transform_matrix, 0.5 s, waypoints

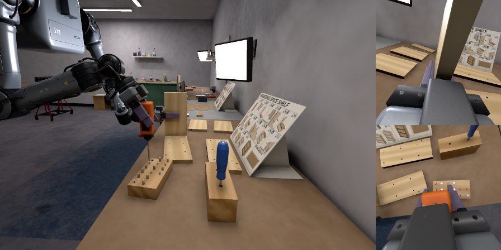R 477 -258 1064, 57 -3 -82, -5 -100 0, 46. L 547 116 998, 100 9 -2, 9 -100 0, 22. Base. Camera 596 -861 1227, 1 96 -28, 100 0 2
right matrix: 0.822 -0.050 0.567 0.477 -0.041 -0.999 -0.030 -0.258 0.568 0.001 -0.823 1.064; gripper: 0.046
left matrix: 0.015 0.093 0.996 0.547 0.003 -0.996 0.093 0.116 1.000 0.001 -0.015 0.998; gripper: 0.022
base: 0.000 0.000 0.000

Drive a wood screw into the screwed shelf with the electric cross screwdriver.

right matrix: 0.821 -0.051 0.568 0.479 -0.040 -0.999 -0.032 -0.258 0.569 0.004 -0.822 1.123; gripper: 0.036
left matrix: 0.015 0.092 0.996 0.547 0.003 -0.996 0.092 0.116 1.000 0.002 -0.015 0.998; gripper: 0.000
